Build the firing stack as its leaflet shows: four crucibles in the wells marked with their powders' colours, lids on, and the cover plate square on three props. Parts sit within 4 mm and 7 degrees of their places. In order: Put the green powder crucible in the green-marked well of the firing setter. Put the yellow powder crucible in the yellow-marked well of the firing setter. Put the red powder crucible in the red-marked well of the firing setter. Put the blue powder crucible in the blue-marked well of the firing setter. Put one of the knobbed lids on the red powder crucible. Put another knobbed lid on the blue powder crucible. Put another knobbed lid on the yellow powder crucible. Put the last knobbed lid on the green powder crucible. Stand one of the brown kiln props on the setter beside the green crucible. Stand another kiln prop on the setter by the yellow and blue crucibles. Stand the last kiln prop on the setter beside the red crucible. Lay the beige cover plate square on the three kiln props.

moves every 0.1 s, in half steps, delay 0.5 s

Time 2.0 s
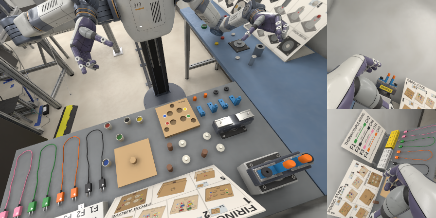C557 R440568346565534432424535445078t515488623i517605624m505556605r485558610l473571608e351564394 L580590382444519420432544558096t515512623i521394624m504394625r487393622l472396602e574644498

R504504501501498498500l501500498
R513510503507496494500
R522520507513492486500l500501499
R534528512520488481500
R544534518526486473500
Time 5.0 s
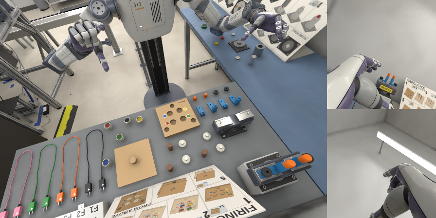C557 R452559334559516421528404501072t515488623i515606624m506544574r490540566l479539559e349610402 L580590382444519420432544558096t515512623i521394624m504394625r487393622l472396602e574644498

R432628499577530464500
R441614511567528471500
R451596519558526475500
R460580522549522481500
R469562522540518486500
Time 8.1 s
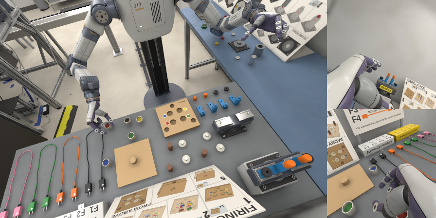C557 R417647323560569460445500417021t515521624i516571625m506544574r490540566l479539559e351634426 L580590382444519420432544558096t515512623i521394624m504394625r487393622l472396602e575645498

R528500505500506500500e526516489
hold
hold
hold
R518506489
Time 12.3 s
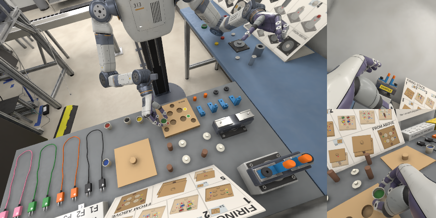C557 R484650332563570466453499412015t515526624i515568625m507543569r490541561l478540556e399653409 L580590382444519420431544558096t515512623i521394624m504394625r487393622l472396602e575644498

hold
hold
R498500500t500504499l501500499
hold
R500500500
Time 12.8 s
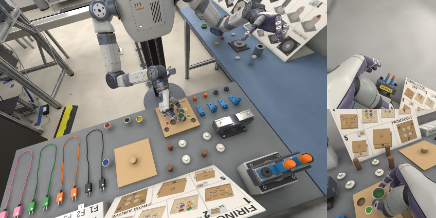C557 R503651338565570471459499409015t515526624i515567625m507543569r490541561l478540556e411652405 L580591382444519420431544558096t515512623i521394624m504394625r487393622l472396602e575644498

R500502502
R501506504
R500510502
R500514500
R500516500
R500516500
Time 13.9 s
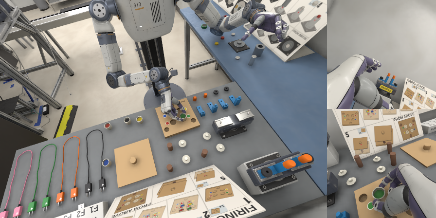C557 R504654338566569471460500408015t515526624i515567625m507543569r490541561l479540555e411653406 L580590382444519420432544558096t515512623i521394624m504394625r487393622l472396602e574644498

R500500500500502500500t499503500i500497500
R500500500500504500500t500501500i500499500
Rt500499500i500501500
Rt500497500i500503500
Rt500495500i500505500
Rt500495500i500505500m500500502r500500502l500500502
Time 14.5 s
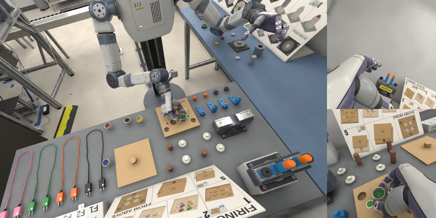C557 R504656338566569471460500408015t515526624i515567625m507543569r490541561l479540555e411653407 L580590382444519420432544558096t515512623i521394624m504394625r487393622l472396602e574644498

Rr500499503l500499503
R499498502t500497500i500503500m500500504l500499504
R494480501500502500500t501497500i500503500m500500504r500500502e494490483
R484462504500504500500r500500502e490486476
R452456508500512500500l500500501e474492488
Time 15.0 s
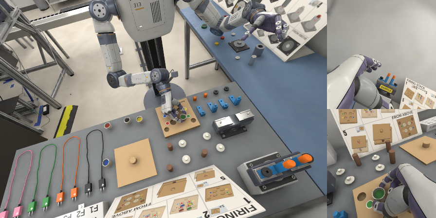C557 R504656338565569470458500409019t514523624i515571626m507543569r490541561l479540555e412653407 L580590382444519420432544558096t515512623i521394624m504394625r487393622l472396602e574644498

R420466516502518500500e457504511
R394480521500524500500e442510525
R386486523500528500500e438510532
R384494523500530502500e439510536
R386498523500532502500e440508540
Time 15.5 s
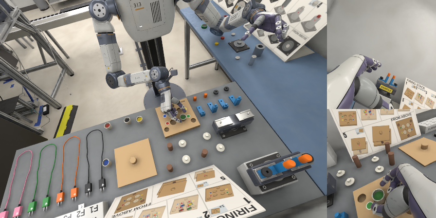C557 R503653338565569469457499410027t515518624i515576626m507543574r491540565l479539559e410652405 L580590382444519420431544558096t515512623i521394624m504394625r487393622l472396602e575644498

R386500523500532500500e438506540
R386500521500532500500e438500540
R391500519500528500500
R404500518500522500500
R421500514500516500500
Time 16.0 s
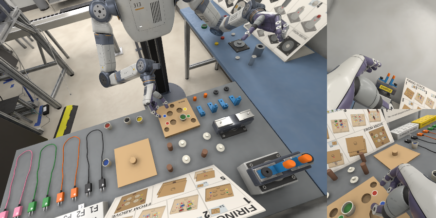C557 R478647343557569457440500420028t515517624i515577626m506543574r491540565l479539560e397654411 L580590382444519420432544558096t515512623i521394624m504394625r487393622l472396602e575644498

R439500511500512502500
R464500505e474492511
R484500502e486494502
Re495498497
hold
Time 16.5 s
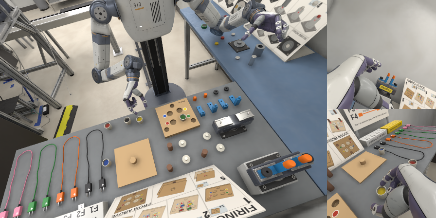C557 R451647348546569444423500436028t515517624i515577626m506543574r491540565l479539560e382654421 L580590382444519420432544558096t515512623i521394624m504394625r487393622l472396602e574644498

hold
R517510479
R533522459
R537538451
R529548462e523506492
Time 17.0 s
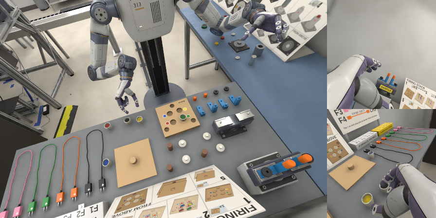C557 R443647349542570442420500441028t515517624i515577626m506543574r491540565l479539560e376652424 L580590382444519420431544558096t515512623i521394624m504394625r487393622l472396602e574644498

R515548480e509502502
R504536493e500502506
R500520500e498502507
Re499500502
hold
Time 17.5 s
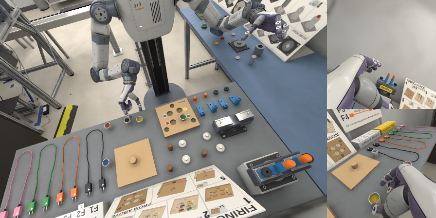C557 R447651343542570442420500441028t515517624i515577626m506543574r491540565l479539560e381654421 L580590382444519420431544558096t515512623i521394624m504394625r487393622l472396602e575644498

hold
hold
Rt500511500i500488500
Rt500504500i501495499l500500499
Rt499503500i500496499l501500500
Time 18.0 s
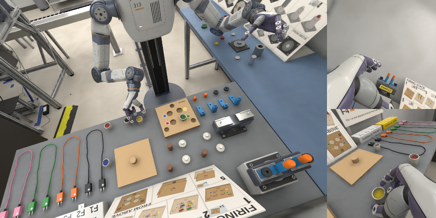C557 R450659340542570442420500441028t515517624i515577626m506543574r491540565l479539560e382655422 L580590382444519420431544558096t515512623i521394624m504394625r487393622l472396602e575644498

Rt500503500i500495500
Rt500503500i500497500l500500501
Rt500504500i500496500
Rt500501500
Rt500504499i500495499m500500498r499500499l500500498
R502492500m500500497r499500497
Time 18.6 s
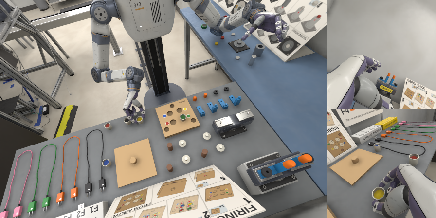C557 R450659340542570442420500441019t515523624i516570625m507543574r491540565l479539559e382654422 L580590382444519420431544558096t515512623i521394624m504394625r487393622l472396602e575644498

R506476500m500500497r500500497l501500497
R524464504500494500500m500500497r500500497
R552460510500488500500r500501498l501501498
R578466515500482500500m500500498e546502470
R595472517500476500500e552502468
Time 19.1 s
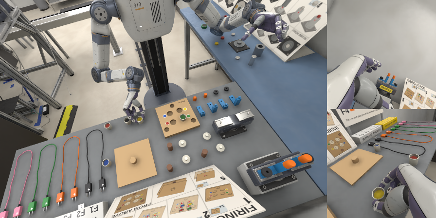C557 R450659340542570442420500441016t515525624i515567625m507543574r490540565l478539560e382654422 L580590382444519420432544558096t515512623i521394624m504394625r487393622l472396602e575644498

R600480518500472500500e552502470
R604486521500470500500e556502476
R604488521500472500500e554500476
R604492521500472500500e555496480
R595498517500476498500e551498483
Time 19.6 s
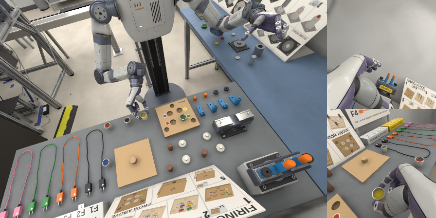C557 R459651342546570445424500435015t515525624i515567625m507543569r490541561l479540556e389655418 L580590382444519420432544558096t515512623i521394624m504394625r487393622l472396602e575644498

R584506516500478498500e545500489
R565514512500484500500e534500496
R546522509500488500500e519500501
R526522506
hold
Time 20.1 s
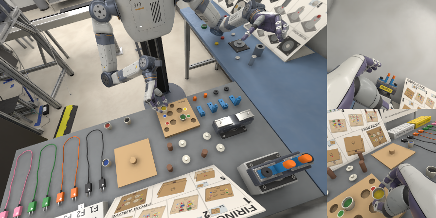C557 R484648347557570457441499419015t515525624i515567625m507543569r490541561l479540556e402655411 L580590382444519420432544558096t515512623i521394624m504394625r487393622l472396602e574644498

hold
hold
R498502499
R498506500
R500510500
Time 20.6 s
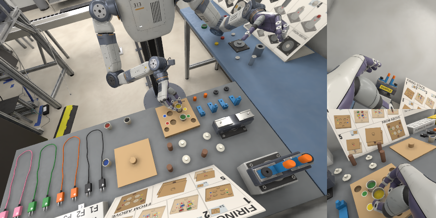C557 R500651350563570465452499412015t515525624i515567625m507543569r490541561l479540556e410655410 L580590382444519420432544558096t515512623i521394624m504394625r487393622l472396602e574644498

R500514500
R500516500
R500516500
R500514500
R500510500
R500506500
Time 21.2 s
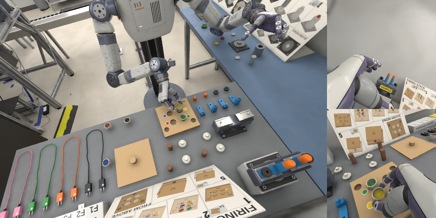C557 R500653350563570465452500412015t515525624i515567625m507543569r490541561l479540556e409655411 L580590382444519420432544558096t515512623i521394624m504394625r487393622l472396602e574644498

hold
hold
hold
R500498500500502500500t500502500i500498500
R500498500500504500500t499500500i500499500
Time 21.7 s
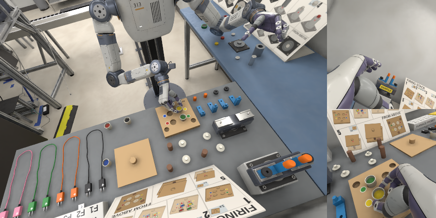C557 R500656350563570465452500412015t515525624i515567625m507543569r490541561l479540556e408656412 L580590382444519420432544558096t515512623i521394624m504394625r487393622l472396602e574644498

Rt500498500i500502500
Rt500496500i500504500
Rt501494500i500507500m500500501r500500501l500500501
Rt500496500m500500502r500500502l500500502
Rt500498500m500499503l500499502
R498492500t500498500i500503500m499500504r500500502l500499502
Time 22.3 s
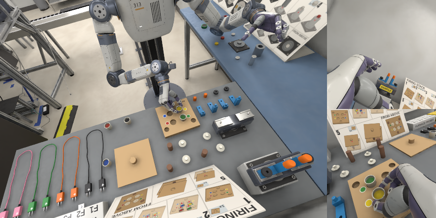C557 R500656350562570464450500413016t514524624i515567626m507543569r490541561l479540556e409656413 L580590382444519420432544558096t515512623i521394624m504394625r487393622l472396602e575644498

R490474501r500500502
R470460497500502500500m500501502r500500502l500500502e486492487
R434460494500506500500e458492490
R403472492500508500500m500500501e430492501
R384484490500510500500e411492514
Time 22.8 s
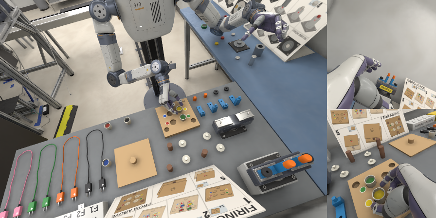C557 R500656350562570464450500413025t515519624i515574626m507543571r490541563l479539558e409656413 L580590382444519420432544558096t515512623i521394624m504394625r487393622l472396602e575644498

R382490491500510500500e406488520
R380494491500512500500e403484525
R382496491500514500500e402480529
R382500489500514500500e403474533
R380500489500514500500e402468537
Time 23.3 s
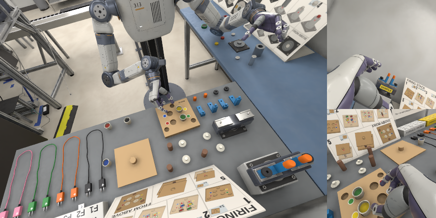C557 R486649349561570462447500415028t515517624i515576626m506543574r490541565l478539560e402655411 L580590382444519420431544558096t515512623i521394624m504394625r487393622l472396602e575644498

R378500490500514500500e401460542
R378498492500514502500e402450544
R382500491500512502500e406442544
R380500489500512500500e407434548
R380500489500512500500e410426552
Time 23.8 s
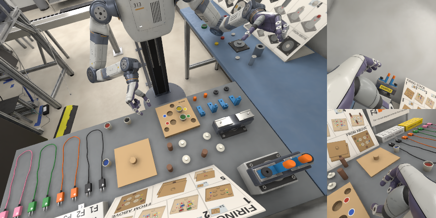C557 R456648346556569455438500421028t515517624i515576626m506543574r490541565l478539560e378651418 L580590382444519420432544558096t515512623i521394624m504394625r487393622l472396602e574644498

R382498491500512500500e418420552
R395498492500510500500e433422546
R407500493500508500500e449434544
R426500492500506500500e464450536
R447500495e478468528
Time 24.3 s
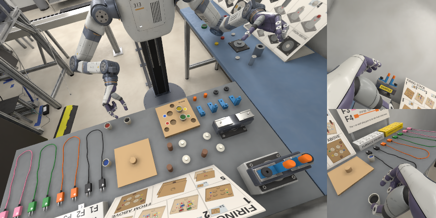C557 R426647344551569450430500429028t515517624i515576626m506543574r490541565l478539560e354638429 L580591382444519420431544558096t515512623i521394624m504394625r487393622l472396602e574644498

R472500497e491486515
R490500501500502502500e499496504
R500500500e501502498
Re501502498
hold
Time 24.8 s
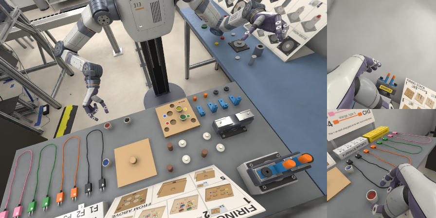C557 R403647342548569447426500433028t515517624i515576626m506543574r490541565l478539560e338621440 L580590382444519420431544558096t515512623i521394624m504394625r487393622l472396602e575644498

hold
R517512479
R533524461
R540538453
R532548465
R518546481e525536492
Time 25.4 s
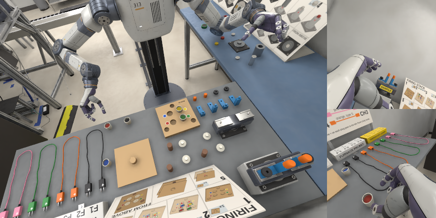C557 R401647342547570446425500434028t515517624i515576626m506543574r490541565l478539560e337619442 L580590382444519420432544558096t515512623i521394624m504394625r487393622l472396602e574644498

R507538494e513520501
R500520500
hold
hold
R500500500
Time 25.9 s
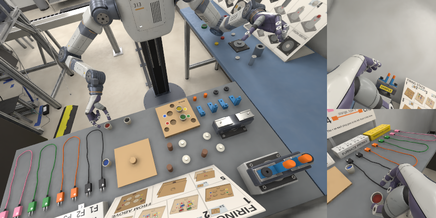C557 R407654334547570446425500434028t515517624i515576626m506543574r490541565l478539560e344627434 L580591382444519420431544558096t515512623i521394624m504394625r487393622l472396602e574644498

hold
Rt500511500i500489500
Rt500504500i500495500m500500499l501500499
Rt500503500i500496500m500501500l501500500
Rt500504500i500495500
Rt500504500m500500501
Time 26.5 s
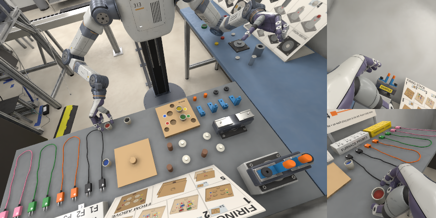C557 R408659333547570446425500434028t515517624i515576626m506543574r490541565l478539560e345630435 L580590382444519420432544558096t515512623i521394624m504394625r487393622l472396602e575644498

Rt500504500
Ri500496499
Rt501504499i501494498m500500497r500500498l500500498
R502490500t501506499i501493499r500500497
R504470499i501494499m500500497l500500497
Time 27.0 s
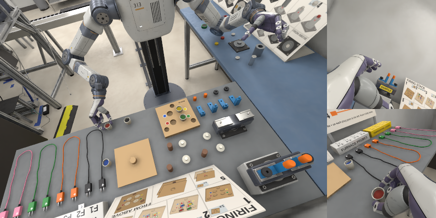C557 R408659333547570446425500434017t515524625i515568626m506544574r490541566l479539560e345630435 L580590382444519420432544558096t515512623i521394624m504394625r487393622l472396602e575644498

R523450500498496500500t500506499m500500497r500500497
R552440501500492500500m500500497l500501498e513502462
R584448499500490500500e538524445
R605464498500488500500e560544437
R617482499500486500500e576554442
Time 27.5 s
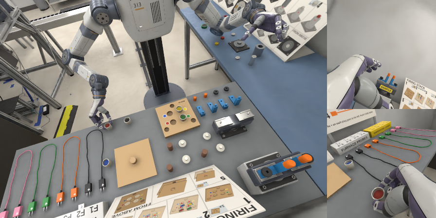C557 R408658333547570446425500434015t515525625i515566626m506544572r490541563l479539558e345630434 L580590382444519420432544558096t515512623i521394624m504394625r487393622l472396602e575644498

R622494500500484500500e583554446
R624500500500484500500e586548449
R622506500500482498500e588542455
R622506500500482498500e589536459
R620508501500484500500e589528461
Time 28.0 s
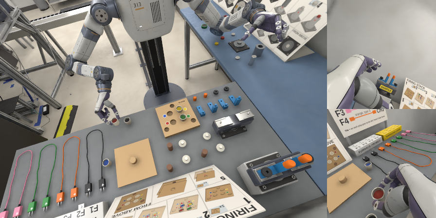C557 R425646333551570450430499429015t515525625i515566626m506544569r490541561l479540556e352634424 L580591382444519420431544558096t515512623i521394624m504394625r487393622l472396602e574644498

R620508501500484500500e590522463
R620510501500486500500e591518467
R616512502500486500500e588514472
R606512502500488500500e581510477
R585514501500492500500e564506486
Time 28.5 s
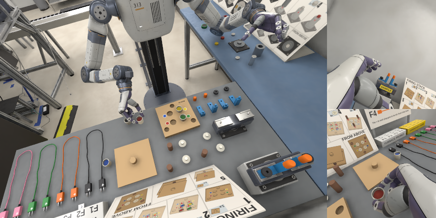C557 R456647334558570457441500419015t515525625i515566626m506544569r490541561l479540556e373645412 L580590382444519420431544558096t515512623i521394624m504394625r487393622l472396602e575644498

R564516500500494498500
R541512500
hold
hold
Rt502506499r500501499l500500499
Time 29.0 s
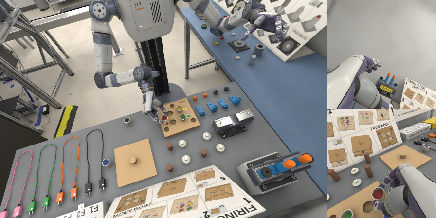C557 R484650334562570464450500413015t515525625i515566626m506544569r490541561l479540556e395649404 L580591382444519420431544558096t515512623i521394624m504394625r487393622l472396602e575644498

hold
R500502500
R500504500
R500508500
R499512502
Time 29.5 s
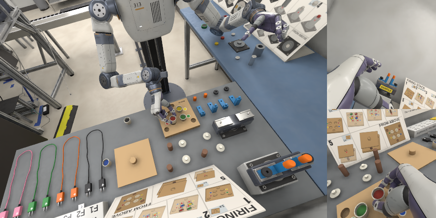C557 R491652334563569465452500412015t515525625i515566626m506544569r490541561l479540556e402650403 L580590382444519420432544558096t515512623i521394624m504394625r487393622l472396602e574644498

R498514500
R500516500
R500516500
R500514502
R500510500
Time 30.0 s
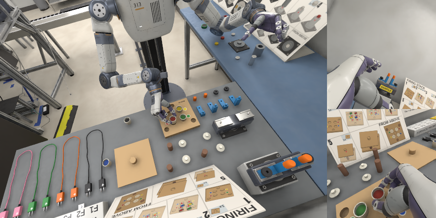C557 R491653334563569465452500412015t516525625i515566626m506544569r490542560l478540555e402650404 L580590382444519420431544558096t515512623i521394624m504394625r487393622l472396602e574644498

R500506500
hold
hold
R500500500500502500500t500504499i500496499
R500500500500504500500t500501500i500499500
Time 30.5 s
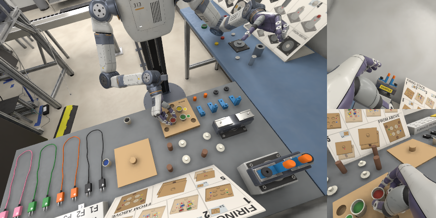C557 R491656334563569465452500412015t516525625i515566626m506544569r490542560l478540555e401651405 L580590382444519420432544558096t515512623i521394624m504394625r487393622l472396602e574644498

Rt500499500i500501500
Rt500497500i500503500
Rt500495500i500505500
Rt500493500i500509500m500500502r500500502l500500502
Rt500497500i500506500m500499503
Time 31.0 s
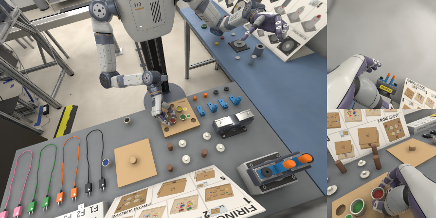C557 R491657334563569465451500413015t516525625i515566626m506544569r490542560l478540555e401652406 L580590382444519420432544558096t515512623i521394624m504394625r487393622l472396602e574644498

R500496500i500503499m500499503r500500503l500500503
R496482499t500499499i500502499m500500504
R488464495500502500500r500500502
R460460481500504500500m500501502r500500502l500500501e479484481
R432466468500506502500e454480483
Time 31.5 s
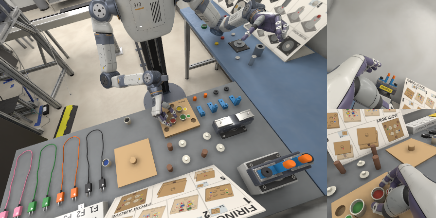C557 R491657334562569464450500413025t516519625i515574626m506543570r490541561l478540556e402652406 L580590382444519420432544558096t515512623i521394624m504394625r487393622l472396602e574644498

R409478457500510502500r500499501e438480491
R402484455500510500500r500499501l501499501e436482500
R400492455500512500500e435482504
R397494454500512500500e436480506
R397496454500514500500e438480507
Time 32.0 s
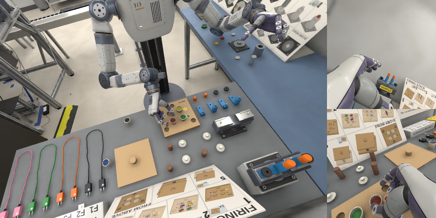C557 R487651332562569463449500414028t515517624i515577625m506543574r490541565l478540558e401650404 L581591382444519420431544558096t515512623i521394624m504394625r487393622l472396602e574644498

R397498454500514500500e442480508
R400498455500514500500e447478509
R400500455500514500500e449478511
R399500453500514500500e453476510
R397500452500514500500e455476509
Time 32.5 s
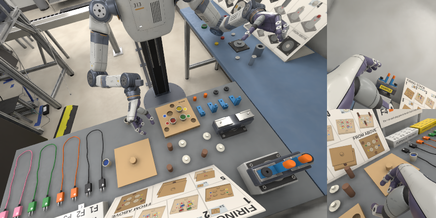C557 R462648321558570458441500419028t515517624i515577625m506544574r490540566l479539559e385646404 L580590382444519420432544558096t515512623i521394624m504394625r487393622l472396602e574644498

R399498453500512500500e458474506
R402500457500512500500e460476506
R407498458500510500500e464476505
R418500463500508500500e472478505
R434500469500506500500e478482503
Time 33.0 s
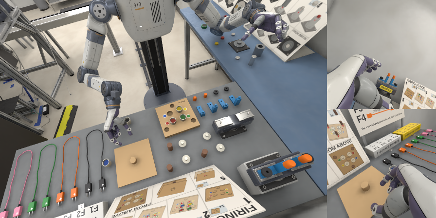C557 R437647309553570451432500427028t515517624i515577625m506544574r490540566l479539559e372640406 L580590382444519420432544558096t515512623i521394624m504394625r487393622l472396602e574644498

R449500478498506500500
R470498487
hold
hold
R500500500
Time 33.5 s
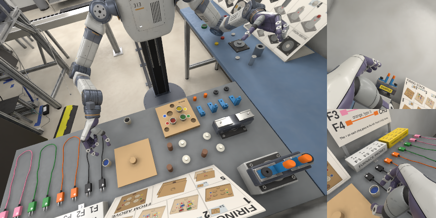C557 R414647299549570447426500433028t515517624i515577625m506544574r490540566l479539559e363634407 L580590382444519420432544558096t515512623i521394624m504394625r487393622l472396602e575644498

hold
R508504490
R526514471
R539528459
R539544459
R526550471
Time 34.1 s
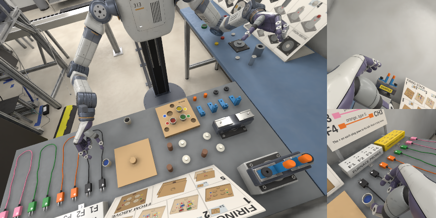C557 R409647296547569446425500434028t515517624i515577625m506544574r490540566l479539559e361632408 L580590382444519420432544558096t515512623i521394624m504394625r487393622l472396602e575644498

R513544486
R503530497500500500500
R500516500
R500506500
hold
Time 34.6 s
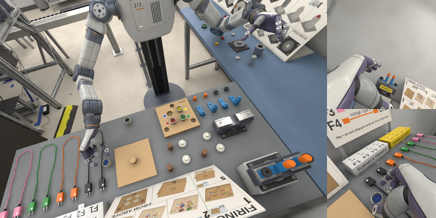C557 R416653289547569446425500434028t515517624i515577625m506544574r490540566l479539559e369635403 L581591382444519420431544558096t515512623i521394624m504394625r487393622l472396602e575644498

hold
Rt500504500i500496500
Rt500511500i500489500
Ri500489500
Rt500502500i500498500m500500499
